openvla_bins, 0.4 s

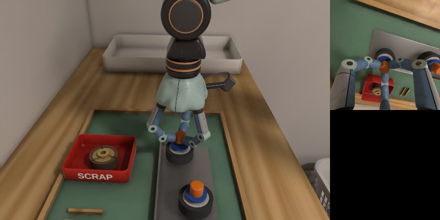R 31 59 550, 0 84 54, -28 52 -81, 18, tips 0 -18 132, 14 8 132, -15 8 132. Base. Camera 422, 1 -84 -54

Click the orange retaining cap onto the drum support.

128 130 130 128 128 128 6 128 128 128 128 128 128 128 128 128 128 128 128
